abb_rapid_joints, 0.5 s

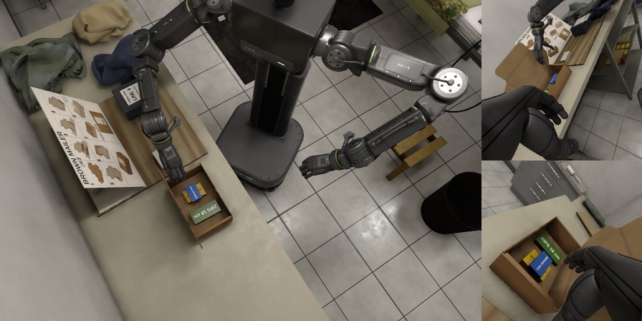R joints 44 40 -54 96 64 -58 -23, 545 -130 954, 11 -5 -99, 48 88 1, 81, tips 13 -15 100, 17 94 101, 4 94 103, -10 95 99, -23 90 84. L joints 20 101 -42 129 114 -36 -47, 350 299 1036, 0 -1 -100, -47 88 0, 30, tips 13 -18 104, 18 -61 106, 3 -61 105, -10 -61 102, -23 -63 92. Torso joints 827. Base. Camera 840 242 2189, -32 -14 -94, -47 88 3
T_ROB_R: MoveAbsJ [44.3,40.5,-53.7,95.6,64.1,-57.7,-22.7], vmax, fine, tool0;
T_ROB_R: g_MoveTo 80.6;
T_ROB_R: Set_thumb [12.6,-14.9,100.5];
T_ROB_R: Set_index [17.5,94.3,101.5];
T_ROB_R: Set_middle [3.5,94.4,102.5];
T_ROB_R: Set_ring [-10.4,94.8,99.2];
T_ROB_R: Set_little [-22.9,90.2,84.1];
T_ROB_L: MoveAbsJ [20.3,101.2,-42.5,128.7,113.6,-36.2,-47.0], vmax, fine, tool0;
T_ROB_L: g_MoveTo 30.4;
T_ROB_L: Set_thumb [12.9,-17.8,104.4];
T_ROB_L: Set_index [17.9,-60.8,105.6];
T_ROB_L: Set_middle [3.1,-60.9,105.0];
T_ROB_L: Set_ring [-10.4,-60.8,102.2];
T_ROB_L: Set_little [-23.1,-62.9,91.8];
Set_torso [826.8];
Set_base [0.0,0.0,0.0];

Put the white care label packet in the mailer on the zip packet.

T_ROB_R: MoveAbsJ [35.2,56.1,-52.7,102.0,68.4,-46.0,-34.4], vmax, fine, tool0;
T_ROB_R: g_MoveTo 80.0;
T_ROB_R: Set_thumb [12.6,-16.7,100.0];
T_ROB_R: Set_index [17.4,95.0,101.2];
T_ROB_R: Set_middle [3.6,95.9,102.1];
T_ROB_R: Set_ring [-10.3,96.4,98.8];
T_ROB_R: Set_little [-23.8,92.9,81.6];
T_ROB_L: MoveAbsJ [20.3,101.0,-42.3,128.4,113.5,-36.4,-47.0], vmax, fine, tool0;
T_ROB_L: g_MoveTo 30.0;
T_ROB_L: Set_thumb [13.0,-17.7,104.4];
T_ROB_L: Set_index [17.9,-60.1,105.6];
T_ROB_L: Set_ring [-10.4,-60.7,102.2];
T_ROB_L: Set_little [-22.8,-63.2,91.8];
Set_base [0.0,-0.1,0.0];
